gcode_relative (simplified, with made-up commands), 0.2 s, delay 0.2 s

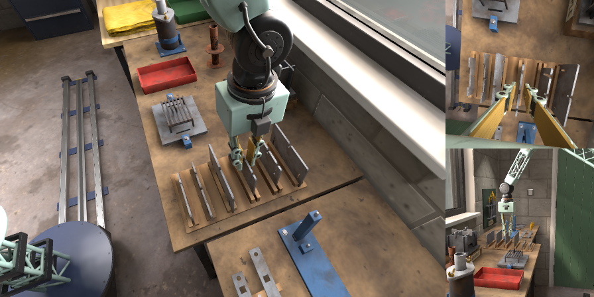R 844 -139 911, -1 0 -100, 100 -1 -1, 24. Camera 679 -438 1429, 19 55 -81, 93 -37 -3

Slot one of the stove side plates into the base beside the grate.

G91 G1 X0.0 Y0.0 Z0.0 A0.0 B0.0 C0.0 S0.0
